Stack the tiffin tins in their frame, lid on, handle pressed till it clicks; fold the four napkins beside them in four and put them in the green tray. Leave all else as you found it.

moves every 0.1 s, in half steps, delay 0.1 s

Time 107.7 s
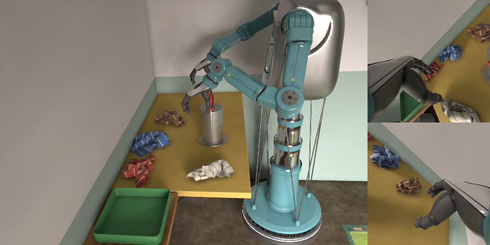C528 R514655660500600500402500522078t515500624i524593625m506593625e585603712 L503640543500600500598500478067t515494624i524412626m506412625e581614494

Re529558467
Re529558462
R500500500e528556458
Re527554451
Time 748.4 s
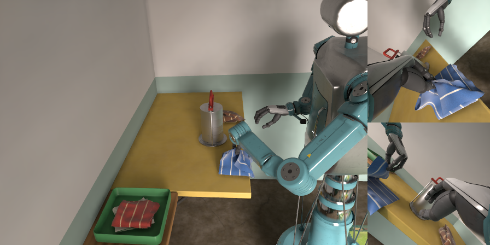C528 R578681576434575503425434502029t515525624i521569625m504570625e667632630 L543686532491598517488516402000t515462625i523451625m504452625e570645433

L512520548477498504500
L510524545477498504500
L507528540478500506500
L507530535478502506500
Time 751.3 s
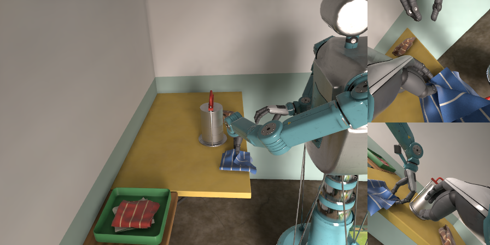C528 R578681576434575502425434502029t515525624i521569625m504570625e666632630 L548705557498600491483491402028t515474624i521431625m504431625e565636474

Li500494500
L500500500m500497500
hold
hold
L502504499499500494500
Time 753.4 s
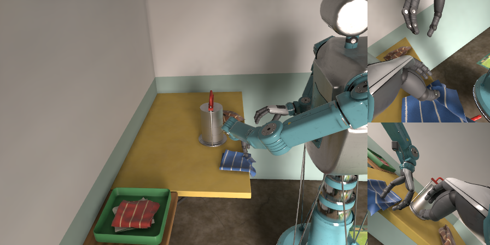C528 R578681576434575502425433502029t515525624i521569625m504570625e666632630 L558705556523597494476500403046t515484624i521423625m504423625e566637474

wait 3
L504500502
L507500508501500502500
L511502510504500502500
L512502512504498502500
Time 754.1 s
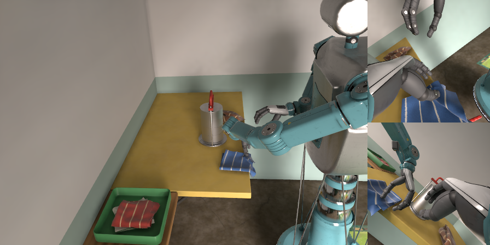C528 R578681576434575502425433502029t515525624i521569625m504570625e666632630 L559705557523597495476500403046t515484624i521423625m504423625e566637474

L510500513502496503500
L511498514503496505500
L512494516506494506500
L512490516507490508500
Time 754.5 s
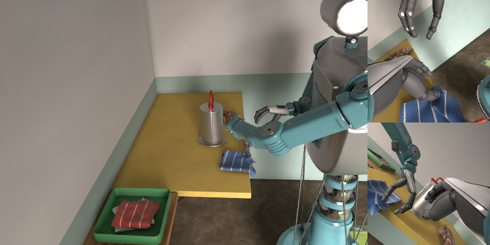C528 R578681576434575502425433502029t515525624i521569625m504570625e666632630 L561705560520598497478502402046t515484624i521423625m504423625e566637474

L508482509512486512500
L504476502517480513500
L504472495519478512500e493512441
L508468493519478512500t500501500i500499500m500499500e517538441
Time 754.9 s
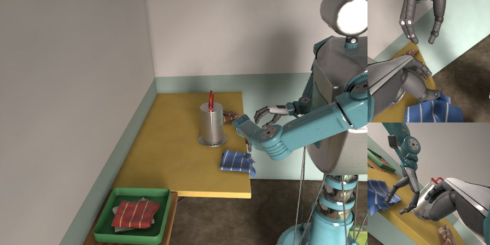C528 R578681576434575502425433502029t515525624i521569625m504570625e666632630 L563701562512599507488509401046t515484624i521423625m504423625e564637467

L507464489519476509500e559582442
L500466481519474509500i500498500e591600449
L492468467518472510500t500501500i500499500m500499500e598588454
L493468460517474509500t500501500i500499500e592568459
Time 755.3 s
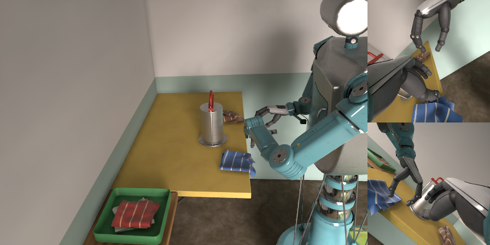C528 R578681576434575502425434502029t515525624i521569625m504570625e666632630 L563694560502597523505523403048t515485624i521422625m504422625e574652455

L494472462515478505500e575546465
L496480470511484503500e553528476
L497490483e528514488
L500498496501498502500e510506497
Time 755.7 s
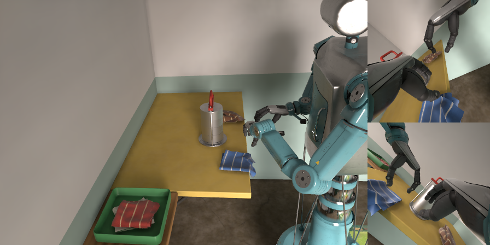C528 R578681576434575502425433502029t515525624i521569625m504570625e666632630 L562687553494594533519534408049t515485624i521421625m504421625e590662447

hold
hold
L501502495505494501500t500501500i500499500m500499500
L503502489511488503500t500502500i500498500m500498500e553522492
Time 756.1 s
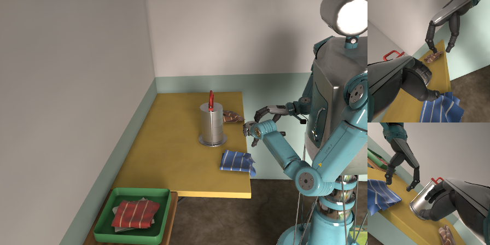C528 R578681576434575502425433502029t515525624i521569625m504570625e666633630 L562687552493594534520535408049t515485624i521421625m504421625e591663447

L506502483516482504500e583530491
L507504480520476507500t500502500i500498500m500498500e597530491
L508506479521474508500e605524494
L507508477519476509500t500503500i500498500m500498500e607516500
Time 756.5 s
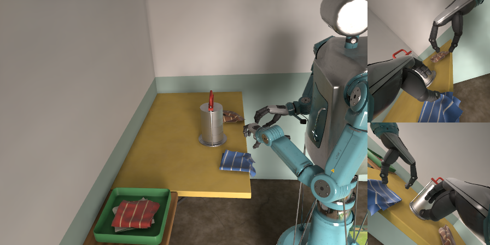C528 R578681576434575502425434502029t515525624i521569625m504570625e666632630 L562687550485589543530546416053t515487624i521419625m504419625e606668445

L507508477519476509500t500502500i500498500e608508506
L510510478521474511500t500502500i500498500m500498500e606500510
L512512477517474513500t500502500i500498500m500498500e600494513
L514516476517474513500t500502500i500498500m500497500e591488513
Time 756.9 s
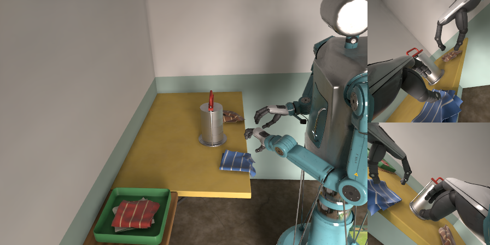C528 R578681576434575502425434502029t515525624i521569625m504570625e666632630 L563688545471580552540560431057t515489624i521417625m504417625e628670445

L514520476515472514500t500503500i500497500m500497500
L516524476514472512500
L518528475514474512500t500504500i500496500m500497500
L518534475514474515500
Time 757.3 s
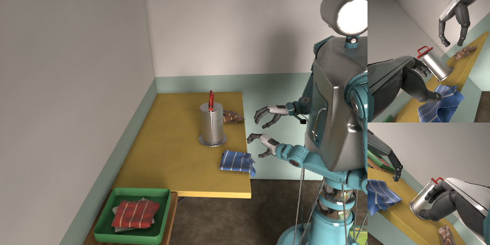C528 R578681576434575502425433502029t515525624i521569625m504570625e666632630 L566692540453570553546571447062t515492624i521414625m504414625e646667447

L516538479515474517500t500504500i500496500m500496500e515496503
L512542486515474517500i500498500e492504502
L507546491513476518500t500504500i500497500m500496500e468510509
L499548498514480520500e452514521
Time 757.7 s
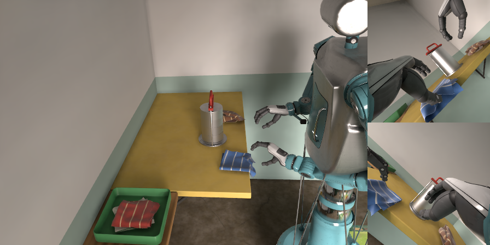C528 R578681576434575502425433502029t515525624i521569625m504570625e666633630 L569700535436558550546581465070t515496625i521410625m504411625e649666447

L491546508513486518500t500503500i500497500m500497500e439516534
L480540514510490517500e430514543
L472530516507492512500e434508541
L468520517504496507500m500501500e442504536
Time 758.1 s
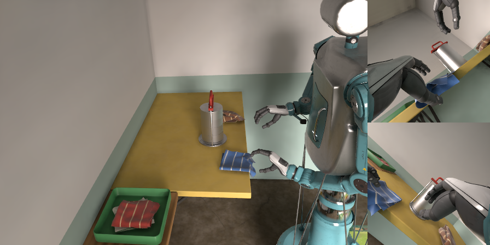C528 R578681576434575502425434502029t515525624i521569625m504570625e666632630 L566709536423544546537590478076t515499625i521408626m504407625e637669454

L469512514t501496500i500503500m500502500e453502523
L470506508t500499500i500502500e462500511
L474502504t500496500i500504500m500505500e470500504
L479504501t500494500i500507500m500508500e476500503
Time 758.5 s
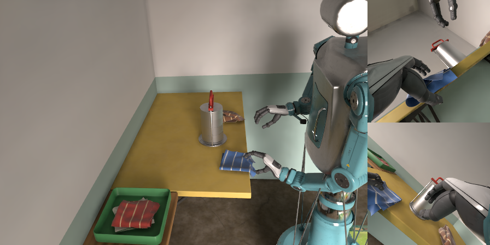C528 R578681576434575502425434502029t515525624i521569625m504570625e666632630 L560712539421540546535592480073t515497625i521409626m504409625e626670460

L486508499t500489500i500511500m500512500e480502502
L492510498t500489500i500511500m500512500e484500505
L495512499t500490500i500511500m500510500e485498509
L499510503t500490500i500505500m500505500e486498511
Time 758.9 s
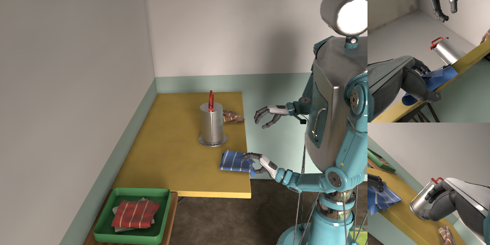C528 R578681576434575502425433502029t515525624i521569625m504570625e666632630 L556713539421540546535591480054t515488625i521419626m504420625e622670460

L504508502t500492500i500505500m500505500e491500505
L509504499t500497500i500505500m500505500e497502499
L512500497500498500500t500497500m500504500e501502495
L513500499t500497499i500504499m500502499e503502494
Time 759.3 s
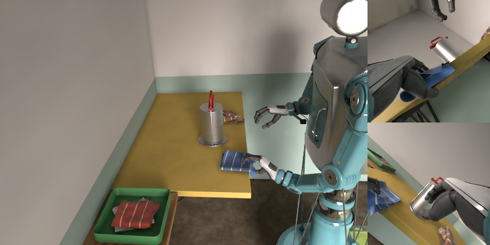C528 R578681576434575502425434502029t515525624i521569625m504570625e666632630 L557715539421540546535592480038t515479625i521426626m504426625e619670462

L513500499t500498500i500503500m500502500e502502492
L513500499t500496499i500504499e502500492
L512500497t500493499i500507499m500504500e500500493
L508500498t501487497i500511497m500506498
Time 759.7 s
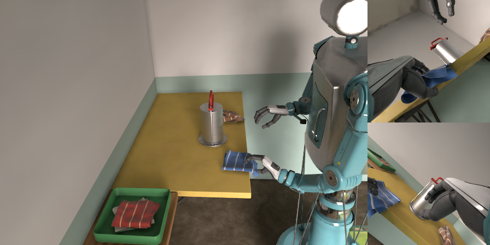C528 R578681576434575502425434502029t515525624i521569625m504570625e666632630 L559714539420540545535592480034t515477624i521428626m504428626e620670460

L503496501t501487497i500512498m500506498
L501492502t501490497i499511497m500506498
L498490501i499509498
L496488500t500496500i500507499m500504500
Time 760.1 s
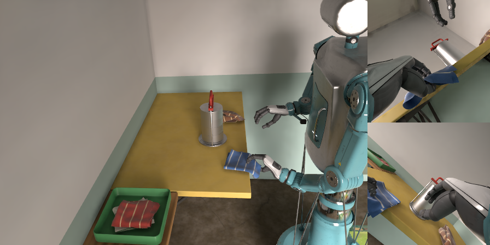C528 R578681576434575502425433502029t515525624i521569625m504570625e666632630 L561713539420540545535592480013t516463621i521436624m504433624e620670459

L496488500t500497500
L497490502t500497500i500504500m500503500
L497492502t500496499i500504499m500504500
L497492502t500496499i500504499
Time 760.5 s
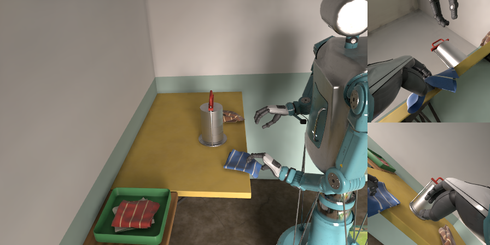C528 R578681576434575502425433502029t515525624i521569625m504570625e666632630 L560711539420540545535591480005t516460621i521442623m504437624e621670457

L498494501t500495499i500504499m500503500
Li500505499m500503500
Lt500495499
Li499506498m501503499
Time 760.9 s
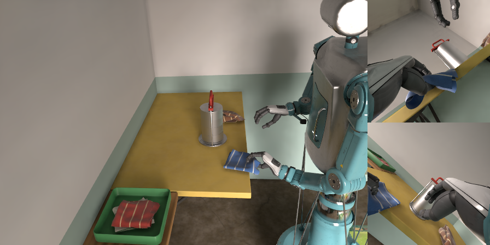C528 R578681576434575502425433502029t515525624i521569625m504570625e666632630 L559709539420540545535591480001t516458621i521443624m504441624e621670456

Lt500498500i499504499m500502500
Lt499502501i500501500m500501500
hold
Li500502500
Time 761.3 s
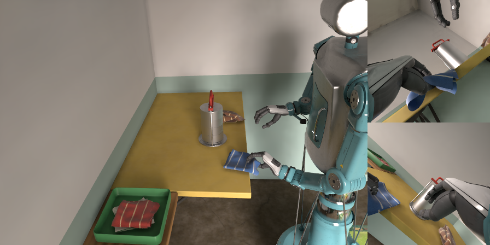C528 R578681576434575502425433502029t515525624i521569625m504570625e666632630 L560709539420540545535592480002t516460622i521443624m504442624e621670456

hold
Lt500499500
Lm500501500
hold
Li500502500
hold
L498498501t500498500m500501500
L498492501499500498500i500502499
L497482499498500497500t500496499i500503499m500502500
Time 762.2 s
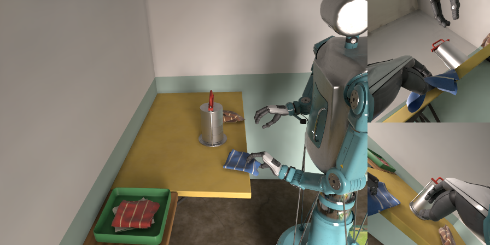C528 R578681576434575502425433502029t515525624i521569625m504570625e666632630 L560709539420540545535591480002t516461623i521445625m504443624e621670456

L496474500497500495500t500493498i500504498m500502499
L494468501496500493500t500491497i500505498m500503499
L491462501495500491500t500495499i500504499m500502500
L486456499494498490500t500497499i500503499m500501500
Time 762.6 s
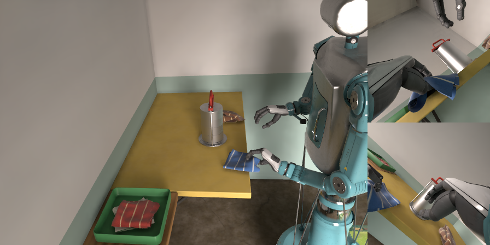C528 R578681576434575502425433502029t515525624i521569625m504570625e666632630 L559704539422545544539589478001t516460623i521445624m504444624e623671451

L477454500493498488500
L472454500494496485500t500495499i499504499m500502499
L468454500494496485500t500496499
L464454498492494486500
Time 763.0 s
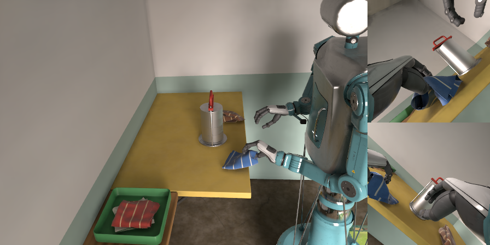C528 R578681576434575502425433502029t515525624i521569625m504570625e666632630 L554695539426554540548584475001t516461623i521445625m504444625e629671449

L460452496492494486500t500495499i500504499e531496533
L459450494494492485500t500494498i500505498e511498531
L455446491494490485500t500492497i500506498m501503499e482500517
L453444488493490483500t500491497e449504504
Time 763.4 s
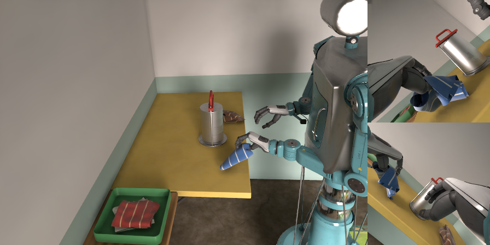C528 R578681576434575502425433502029t515525624i521569625m504570625e666633630 L546685538431564534558577473001t516461624i521445625m504445625e635670455

L452446486493492483500t500495499i500504499m500502500e427504494
L453450484493492483500e423502495
L455450478494490485500e419496492
L454450469495490487500t500494498i499505498m500502499e414492484
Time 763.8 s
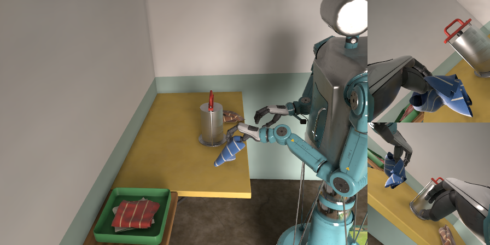C528 R578681576434575502425433502029t515525624i521569625m504570625e666633630 L536674535437573526568568473001t516461624i521446625m504445625e621670455

L451450457494490490500t500493498m500503499e414486476
L451452448495490491500e410478465
L454454441497490490500e411472455
L455456436498490492500e423470452
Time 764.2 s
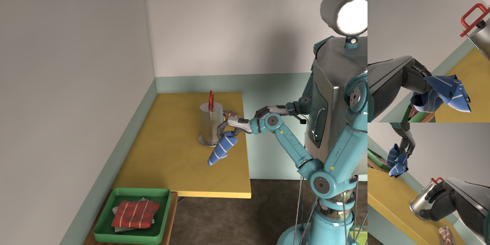C528 R578681576434575502425433502029t515525624i521569625m504570625e666632630 L526663526441579518575561476001t516461624i521445625m504445625e603668450

L459460431498490492500e449474456
L462466427499492494500e467478459
L465470425499492494500e479482457
L468472422498492497500e484482454
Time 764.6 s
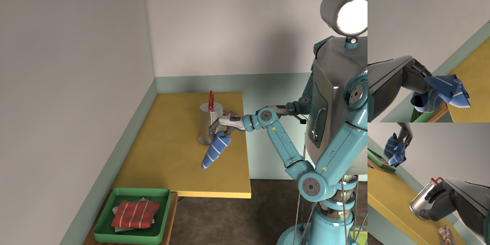C528 R578681576434575502425433502029t515525624i521569625m504570625e666632630 L517655511445583513580556480000t516461624i520445625m504445625e590662440

L471476420498494497500
L473482416501494497500
L475484415501494497500
L481488421
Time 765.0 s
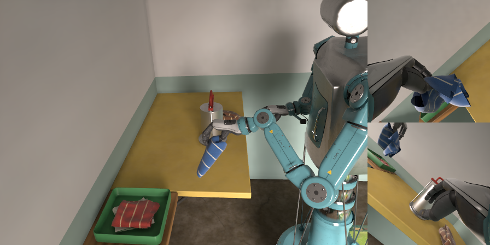C528 R578681576434575502425433502029t515525624i521569625m504570625e666632630 L511650494447584510583554484000t516461624i520445625m504445625e588658429

L486492436500498500500t500492497i500506498
L491496454500498500500t500493498
L496498477
hold
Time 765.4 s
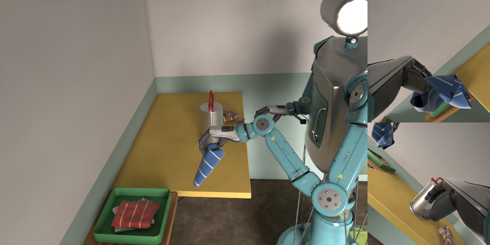C528 R578681576434575502425433502029t515525624i521569625m504570625e666632630 L507648480447585509583553486000t516461624i521445625m504445625e590655418

hold
hold
hold
hold
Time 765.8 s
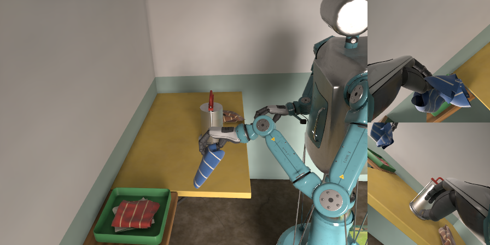C528 R578681576434575502425433502029t515525624i521569625m504570625e666632630 L507648479447585509583553486000t516461624i521445625m504445625e590654418

hold
hold
B500500499
B502503491
B506510477
